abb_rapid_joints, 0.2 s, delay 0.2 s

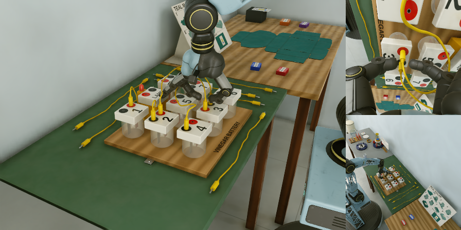R joints -11 1 0 126 -16 57 22, 493 22 132, -1 -24 -97, 100 -2 0, 21, tips 0 -24 158, 30 125 157, 0 21 160, -30 122 159. Torso joints 265. Base. Camera 215 894 598, 35 -80 -50, -92 -40 0
MoveAbsJ [-11.2,0.6,0.2,126.4,-16.0,57.1,21.6], vmax, fine, tool0;
g_MoveTo 21.5;
Set_thumb [0.0,-23.6,158.1];
Set_index [30.3,124.7,156.8];
Set_middle [0.0,21.2,160.2];
Set_ring [-30.3,122.1,159.4];
Set_torso [265.3];
Set_base [0.0,0.0,0.0];

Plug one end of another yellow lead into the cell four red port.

MoveAbsJ [-11.8,-4.1,1.0,125.2,-14.9,63.1,21.1], vmax, fine, tool0;
g_MoveTo 19.5;
Set_thumb [0.0,-22.8,158.1];
Set_index [30.3,125.0,156.5];
Set_middle [0.0,20.8,160.1];
Set_ring [-30.3,125.2,156.4];
